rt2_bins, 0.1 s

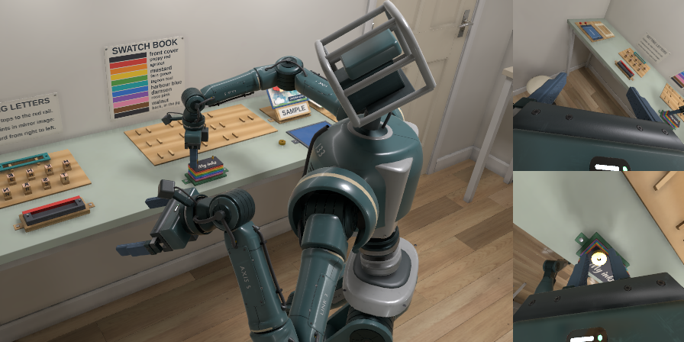R 561 -181 62, -1 -1 -100, 39 -92 0, 35. L 367 429 315, 88 0 -48, 9 -98 17, 110. Base. Camera -64 1063 934, 26 -80 -54, -93 -36 7

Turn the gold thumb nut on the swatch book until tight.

0 128 128 128 130 128 169 173 128 128 128 128 128 128 0 128 128 128
